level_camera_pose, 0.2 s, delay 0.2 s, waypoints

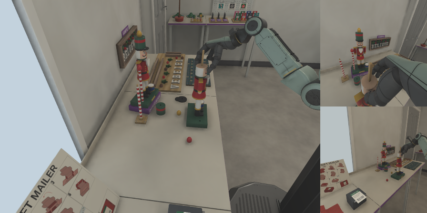R 196 427 872, -45 87 -23, -49 -3 87, 60, tips 20 16 149, 31 96 150, 8 96 150, -13 48 80. Base. Camera 739, -2 61 80, 100 3 0
R549607468455587477451497587060t500500500i500500500m500500500r500500500 B500500500

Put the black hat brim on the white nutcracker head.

R557604473455587478452498588060t499500500
